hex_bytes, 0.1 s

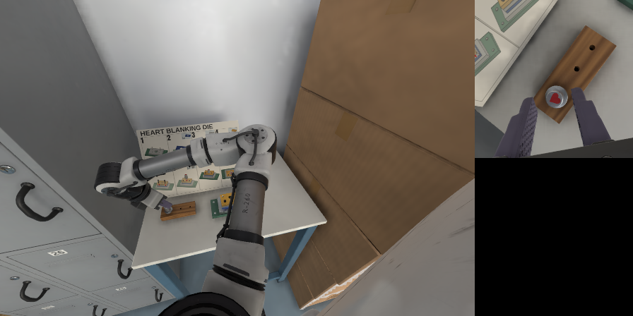R -271 492 351, 16 93 34, 88 2 -48, 38. Base. Camera 576, 0 63 78, 100 0 0

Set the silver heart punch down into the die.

7E37F386A800800800A88800800800
